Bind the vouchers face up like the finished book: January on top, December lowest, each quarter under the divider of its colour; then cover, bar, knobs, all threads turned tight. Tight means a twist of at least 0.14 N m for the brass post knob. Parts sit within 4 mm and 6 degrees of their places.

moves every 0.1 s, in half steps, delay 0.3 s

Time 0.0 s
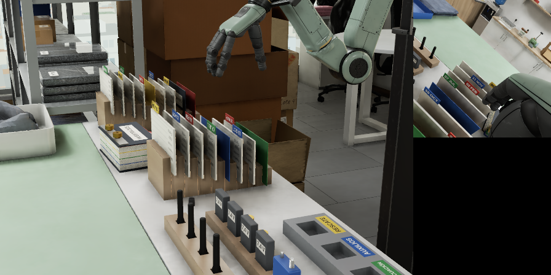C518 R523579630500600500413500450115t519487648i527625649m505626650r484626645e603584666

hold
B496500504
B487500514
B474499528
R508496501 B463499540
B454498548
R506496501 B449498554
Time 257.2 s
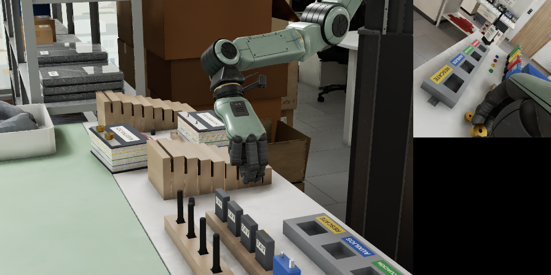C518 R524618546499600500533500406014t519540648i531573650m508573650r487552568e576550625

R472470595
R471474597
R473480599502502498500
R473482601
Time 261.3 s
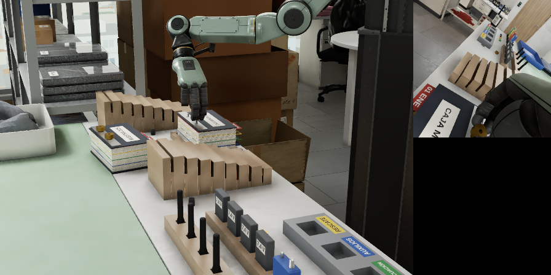C518 R493620665500600500524500403014t519539648i531572650m507573650r487552568e564551679

hold
hold
R500500502t505524492m500489495
hold
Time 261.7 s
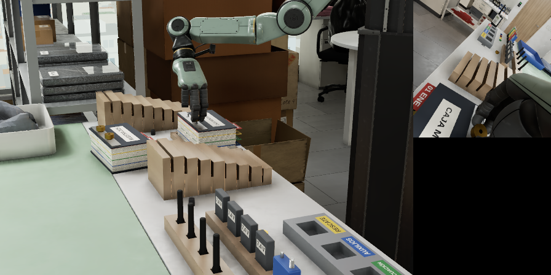C518 R493621665500600500524500403014t519539648i531572649m507573650r487552568e564551679

hold
R500500500500506500500
R500500500500518500500
R502500500500534500500
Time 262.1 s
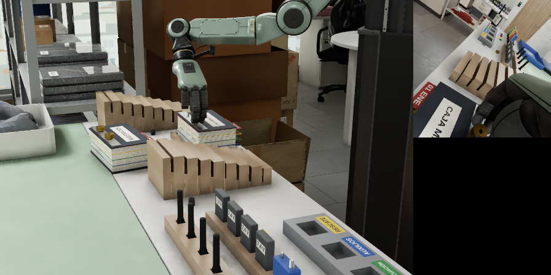C518 R493621665500600500524500403014t519539648i531572649m508573650r487552568e564551679

R502500500500550500500
R502500500500566500500
R502500500500578500500
R500500498500582500500
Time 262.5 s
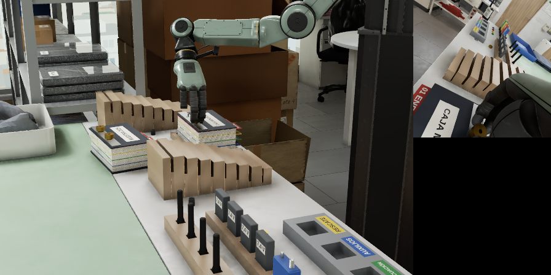C518 R493621665500600500510500401014t519539648i531572649m508573650r487552568e569555679

R500502498502582500500
R500500498502578502500
R500500498500572502500
R498502498500568500500
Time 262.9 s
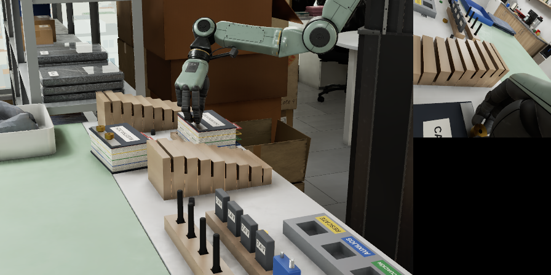C518 R493621665501600500456500410014t519539648i531572649m508572650r487552568e586566677

R498500498500562500500
R498500498502560502500
R498500498502558500500
R498500498502558500500
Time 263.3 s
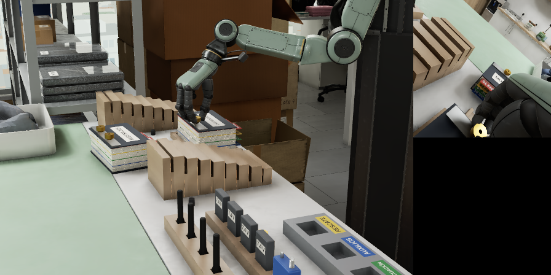C518 R493621665501600499414500448014t519539649i531572649m508572649r487552568e601572672

R496500497502558500500
R496500497500556500500
R496500497500556500500
R496500497502556500500
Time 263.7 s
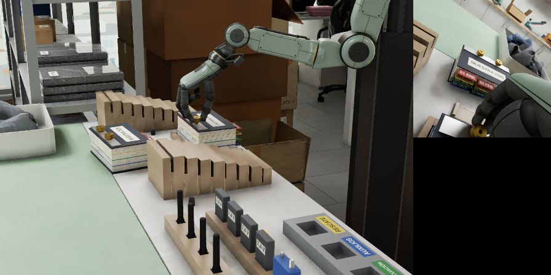C518 R493621665500600500400500491014t519539649i531572649m508572649r487552568e608574669

R496500497502558500500
R494500497502560500500
R494500497500564498500
R494500499500566498500
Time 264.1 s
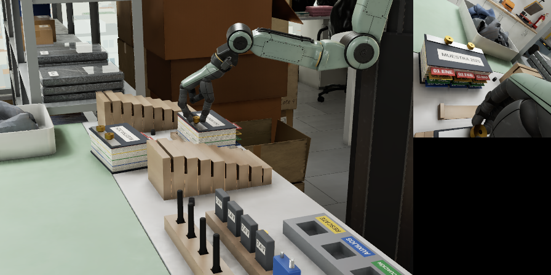C518 R493621665500600499406500534014t519538649i531572649m508572649r487552568e608574666

R494500499502570498500
R494500499502576498500
R496500499500580498500
R496500499500584498500
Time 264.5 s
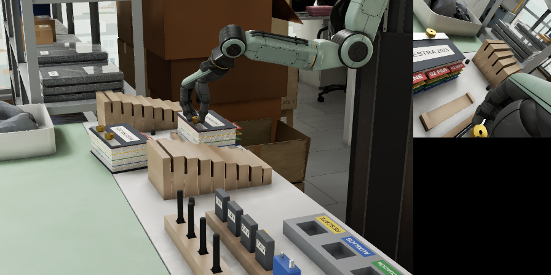C518 R493621664499600499433500574014t518538649i531571649m508572649r487552568e601572662

R494500501500584498500
R496500501500582498500
R496500501501576496500
R496500501499566496500
